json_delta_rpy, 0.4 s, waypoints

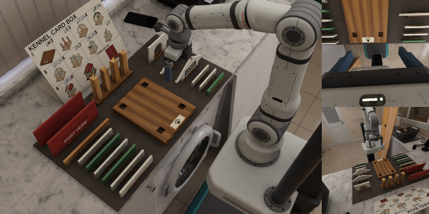R 429 -20 297, 0 0 -100, 0 -100 0, 110. Base. Camera 25 716 1213, 32 -49 -81, -84 -54 0

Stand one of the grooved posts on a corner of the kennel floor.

{"arm": {"position": {"x": 59.3, "y": -12.2, "z": -17.1}, "rotation": {"roll": 0.0, "pitch": 0.0, "yaw": -0.7}, "grip": 0.64}, "base": {"forward": 0.4, "left": -0.1, "turn_left": 0.0}}
